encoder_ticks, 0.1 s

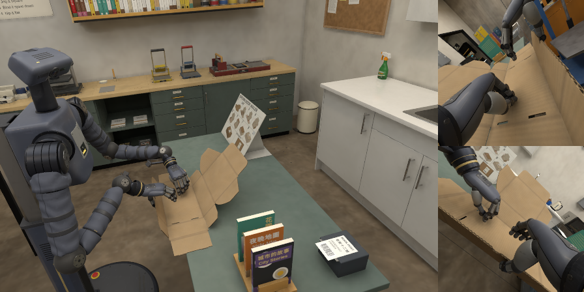R joints -4 21 -48 129 -26 -71 46, 386 -48 863, 28 5 -96, 95 14 28, 66, tips 14 6 124, 21 87 125, 4 87 125, -13 88 122, -28 89 109. L joints 13 26 -29 94 76 -57 -61, 464 59 815, 10 -34 -94, -23 91 -35, 0, tips 12 -49 121, 21 -50 125, 4 -52 125, -12 -47 120, -27 -52 109. Torso joints 748. Base. Camera 390 -1094 1664, 22 86 -47, 96 -27 -6
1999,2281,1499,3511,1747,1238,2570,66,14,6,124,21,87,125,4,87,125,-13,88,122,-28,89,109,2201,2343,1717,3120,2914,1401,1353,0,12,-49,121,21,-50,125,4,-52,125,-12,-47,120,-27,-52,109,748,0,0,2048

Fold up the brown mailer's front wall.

2061,2222,1532,3478,1833,1111,2529,51,15,10,125,21,86,125,4,87,125,-13,88,122,-28,89,109,2201,2339,1712,3103,2915,1399,1347,0,17,-63,113,20,-38,120,4,-44,122,-12,-47,120,-27,-52,109,748,0,0,2048
